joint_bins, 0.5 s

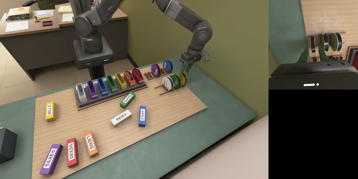R joints -46 60 51 0 69 46, 567 436 120, 0 -1 -100, 0 -100 1, 36. Torso joints 459. Base. Camera 942 -90 575, -59 31 -75, 42 91 4

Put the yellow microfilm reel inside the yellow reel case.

128 134 131 129 118 124 36 128 128 128 128
